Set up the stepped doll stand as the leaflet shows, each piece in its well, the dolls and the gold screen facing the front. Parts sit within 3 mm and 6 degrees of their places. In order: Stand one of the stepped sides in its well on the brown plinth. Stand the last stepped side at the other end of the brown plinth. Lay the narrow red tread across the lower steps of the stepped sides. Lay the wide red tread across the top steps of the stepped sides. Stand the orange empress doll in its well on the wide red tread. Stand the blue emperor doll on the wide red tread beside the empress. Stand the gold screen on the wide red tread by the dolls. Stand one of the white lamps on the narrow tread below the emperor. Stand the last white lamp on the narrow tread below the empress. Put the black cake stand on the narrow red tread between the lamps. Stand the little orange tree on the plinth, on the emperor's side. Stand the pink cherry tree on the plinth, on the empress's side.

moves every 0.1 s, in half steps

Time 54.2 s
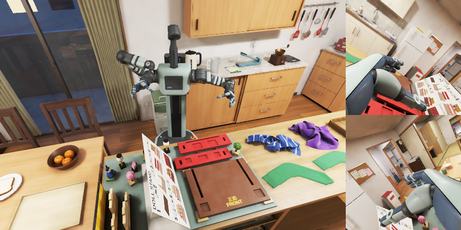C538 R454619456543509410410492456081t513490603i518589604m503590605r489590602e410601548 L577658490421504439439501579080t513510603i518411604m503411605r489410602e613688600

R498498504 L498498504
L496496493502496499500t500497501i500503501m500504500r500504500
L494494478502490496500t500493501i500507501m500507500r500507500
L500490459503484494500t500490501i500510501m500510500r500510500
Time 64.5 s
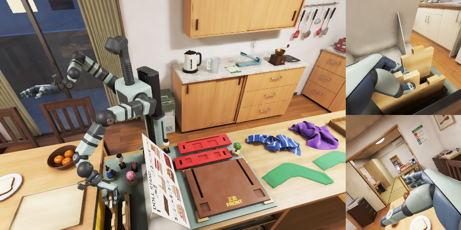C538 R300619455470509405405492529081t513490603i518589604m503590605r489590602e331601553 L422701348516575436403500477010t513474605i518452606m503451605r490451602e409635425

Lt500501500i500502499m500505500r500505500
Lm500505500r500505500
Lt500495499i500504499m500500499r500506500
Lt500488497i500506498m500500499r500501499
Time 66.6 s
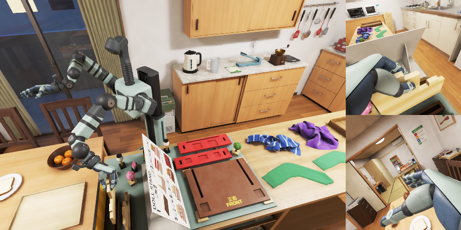C538 R300619455470509405405492529081t513490603i518589604m503590605r489590602e332601553 L427669351515575435403500477007t513474605i517454606m503454604r489455602e413614435

L531388526
L534390527499500498500
L539394528e506458547
L551400529e512460549
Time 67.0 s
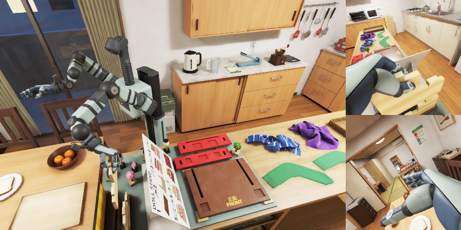C538 R300619455470509405405492529081t513490603i518589604m503590605r489590602e331601553 L433646356516575435403501477007t513474605i517454606m503454604r489455602e417603444

L563406531i500511496m500502500
L580422531
L592438528499500498500
L604460526
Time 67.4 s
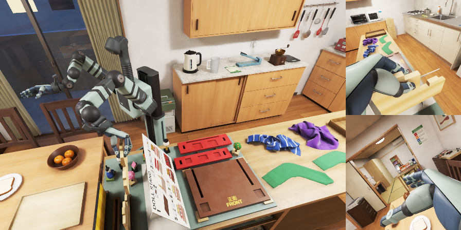C538 R300619455470509405405492529081t513490603i518589604m503590605r489590602e331601553 L446631361516574435403501477007t513474605i518454606m503454605r489455602e425594453

L611478525499502498500
L612496524
L612510524
L609524526499500498500e560482521
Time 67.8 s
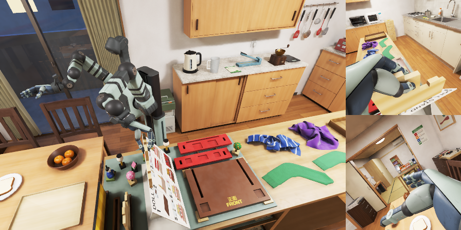C538 R300619455470509405405492529081t513490603i518589604m503590605r489590602e331601553 L472628367516574435402502478007t513474605i518454606m503454605r489455602e441587458

L605536527e539488524
L598546531e513492523
L593556534e502496515
L584566538499500498500e504498502
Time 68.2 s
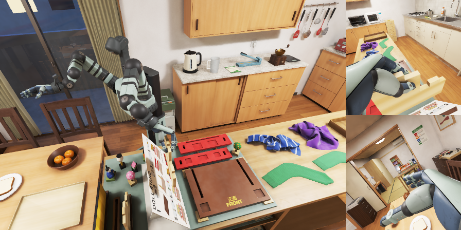C538 R300619455470509405405492529081t513490603i518589604m503590605r489590602e331601553 L493637372517574435402503478007t513474605i518454606m503454605r489455602e447585463

L576574537499502498500e504502491
L570582538e494508478
L564588540e487514461
L558592541e484520444
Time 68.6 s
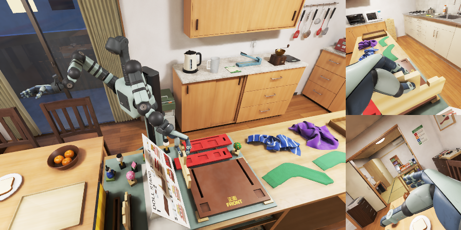C538 R300619455470509405405492529081t513490603i518589604m503590605r489590602e331601553 L509655380516573434402503479007t513474605i518454606m503454605r489455602e447586459

L554592538499500498500e485528428
L551596538e487540416
L550596536e505548412
L543594531497500499500e530548419
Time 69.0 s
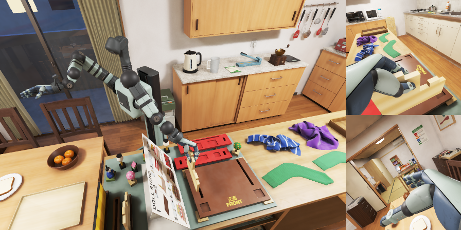C538 R300619455470509405405492529081t513490603i518589604m503590605r489590602e331601552 L519675387517573434402504480007t513474605i518454606m503454605r489455602e445593442

L536590528e545546429
L524572521
L512548514
L504522507
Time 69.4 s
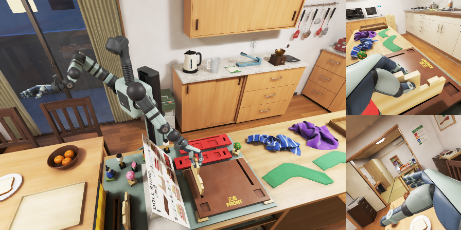C538 R300619455470509405405492529081t513490603i518589604m503590605r489590602e331601553 L525691391517572433402504480007t513474605i518454606m503454605r489455602e453602430

Lt500485495i499512495
hold
hold
L500502504497500499500
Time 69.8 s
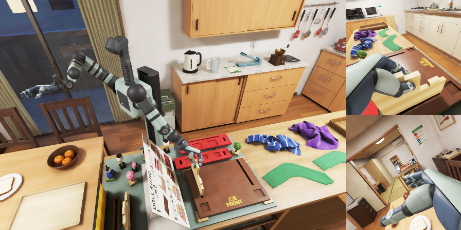C538 R300619455470509405405492529081t513490603i518589604m503590605r489590602e331601553 L525692391517572433402504480007t513474605i518455606m503454605r489455603e453602430

L499506505496498498500
L499508507494498497500
L499506505494498497500
L501506506496498498500
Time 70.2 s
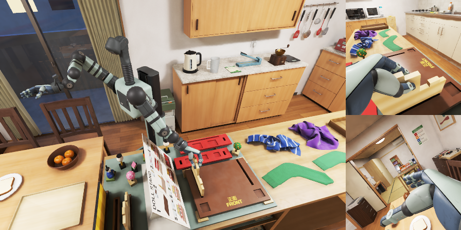C538 R300619455470509405405492529081t513490603i518589604m503590605r489590602e331601552 L525693391519570431402505479007t513474605i519455606m503454605r489455603e453605427

L500508504
L500508504
L500508504
L501506502503500501500
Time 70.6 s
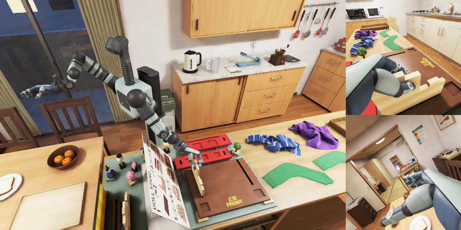C538 R300619455470509405405492529081t513490603i518589604m503590605r489590602e331601553 L525695391520569430403506478007t513474605i519455606m503454605r489455602e453607425

L500504500505500501500
L501502497506500503500
L501502497508500502500
hold
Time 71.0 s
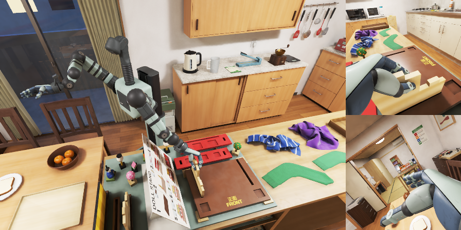C538 R300619455470509405405492529081t513490603i518589604m503590605r489590602e331601553 L525696391519572434403506478007t513474605i519455606m503454605r489455602e453607426

L500502500
hold
hold
L502496499
L502490499499498503500
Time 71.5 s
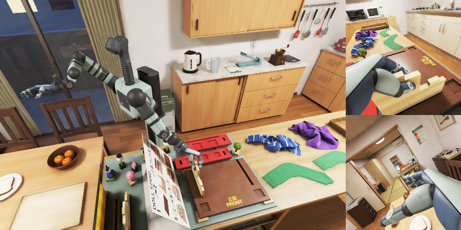C538 R300619455470509405405492529081t513490603i518589604m503590605r489590602e331601552 L525696390519573434403506478007t513474605i519455606m503454605r489455603e453606426

L502488499500498504500
L501490502500498504500
L501492502
L501496502498500501500
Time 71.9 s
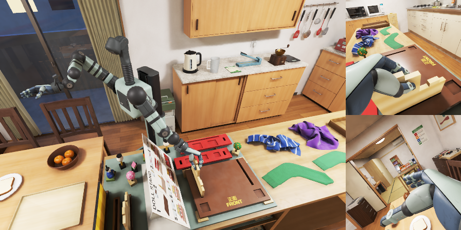C538 R300619455470509405405492529081t513490603i518589604m503590605r489590602e331601553 L525694390518573435403504477007t513474605i519455606m503454605r489454603e453604428

hold
L499498503
hold
L499496505496500500500
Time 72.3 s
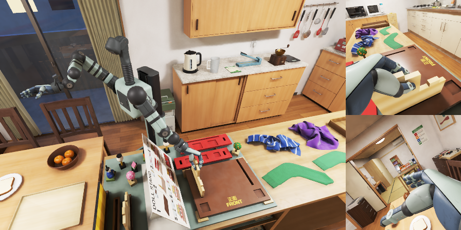C538 R300619455470509405405492529081t513490603i518589604m503590605r489590602e331601553 L525694390518573434403503477007t513474605i519455606m503454605r489454603e454604428

L499496510492500498500
L498496513489498497500
L497498511492498498500i498512495r501503499
L499502507495500499500
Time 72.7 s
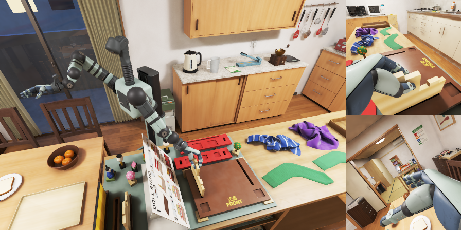C538 R300619455470509405405492529081t513490603i518589604m503590605r489590602e331601553 L525694391519569430403503476007t513474605i518455606m503454605r489454603e453605427

L500506504
L500508504
L500506504
L499504503503500501500
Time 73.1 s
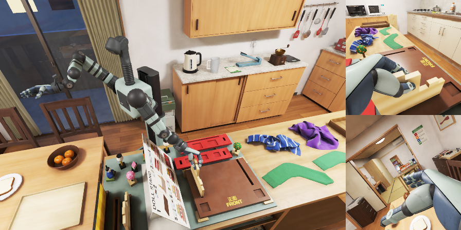C538 R300619455470509405405492529081t513490603i518589604m503590605r489590602e331601553 L525695391519568429403503477007t513474605i518455606m503454605r490455603e453607425

L500504500505500501500
L502504499508500502500
L503504498508500502500
hold
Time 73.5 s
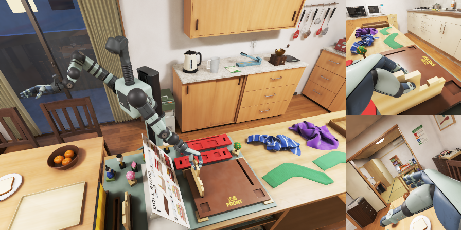C538 R300619455470509405405492529081t513490603i518589604m503590605r489590602e331601552 L525696391519571432403504477007t513474605i518455606m503454605r490455603e454606426

L499502498
L499504498501500502500
hold
hold
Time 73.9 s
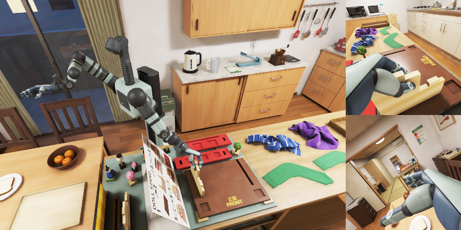C538 R300619455470509405405492529081t513490603i518589604m503590605r489590602e331601552 L525696390519572433403504477007t513474605i518455606m503454605r490455602e454606426

L499496503
L501490502500500500500
L500488500499502498500
L501490502498504497500
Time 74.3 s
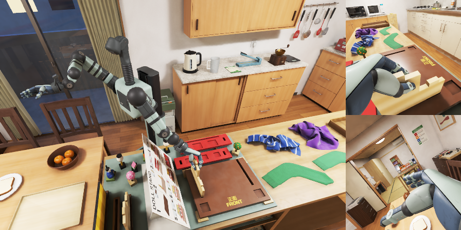C538 R300619455470509405405492529081t513490603i518589604m503590605r489590602e331601552 L525695390518572433403504477007t513474605i518455606m503454605r490455603e453605427

hold
hold
L499498503499500498500
hold
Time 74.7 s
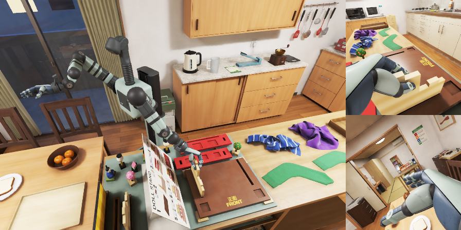C538 R300619455470509405405492529081t513490603i518589604m503590605r489590602e331601553 L525694390519571432402505479007t513474605i518455606m503454605r490455603e453605427

hold
L500496504497500499500
L500494509493500499500
L499494510493500499500
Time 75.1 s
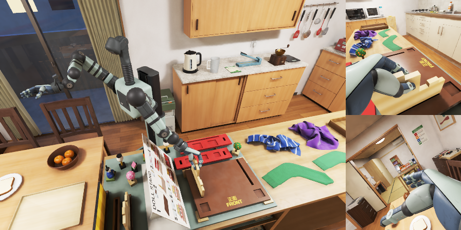C538 R300619455470509405405492529081t513490603i518589604m503590605r489590602e331601553 L525694390519570431402505479007t513474605i518455606m503454605r490455603e453606426

L499496510493500499500
L499500505
L500506504
L502508503
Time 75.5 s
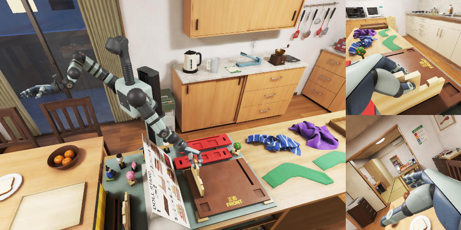C538 R300619455470509405405492529081t513490603i518589604m503590605r489590602e331601553 L525694391519567429402505478007t513474605i518455606m503454605r490455603e453606426

L502508503
L501504502503500501500
L500502500505500501500
L501500497505500501500
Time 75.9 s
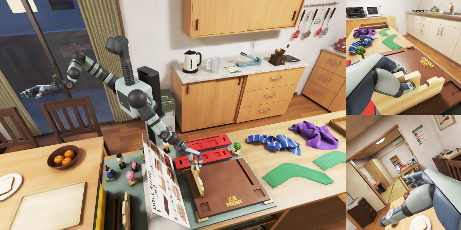C538 R300619455470509405405492529081t513490603i518589604m503590605r489590602e331601553 L525696391519569430402505478007t513474605i518455606m503454605r490455603e454607425

L501500495507500501500
hold
hold
hold
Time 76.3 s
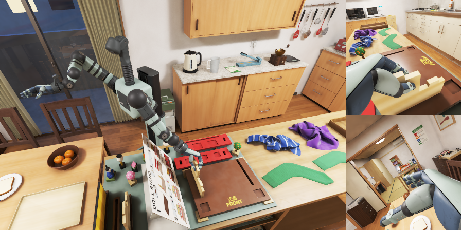C538 R300619455470509405405492529081t513490603i518589604m503590605r489590602e331601553 L525696390519571432402505479007t513474605i518455606m503454605r490455603e454607425

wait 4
L500498504
hold
hold
hold
L499502503
L499508503
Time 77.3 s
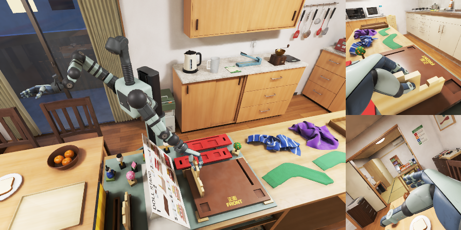C538 R300619455470509405405492529081t513490603i518589604m503590605r489590602e331601553 L525697390519571432402505479007t513474605i518455606m503454605r490455603e454607425

L499512503t500486496m501503499r500502499
L502510503t500489497i499510496m501502499r500501499
L502504503t500496499i500503499m500501500r500501500
Lt500500499i500499500m499499500r500499500
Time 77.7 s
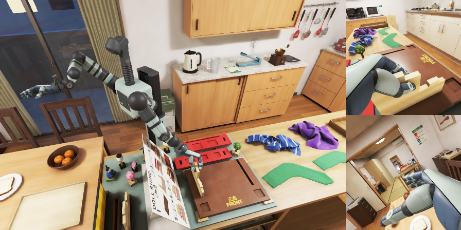C538 R300619455470509405405492529081t513490603i518589604m503590605r489590602e331601553 L525699390519571432402505479009t513476605i517455606m504454605r490455603e454609423

Lt500500499
Lt500500499i500499500m500498500r500499500
Lt500501500i500499500r500498500
Lt500503501i500497500m500497500r500497500
Lt500504500i500493499m500493500r500493500
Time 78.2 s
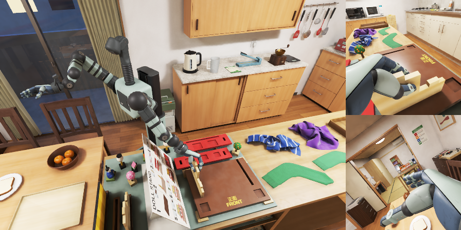C538 R300619455470509405405492529081t513490603i518589604m503590605r489590602e331601553 L525699390519571432402505479014t513478605i518452606m503451605r490452603e454609423

Lt500502500i500492499r500492500
Lt500499500i500495500
Lt500497500
Lt500497500
hold
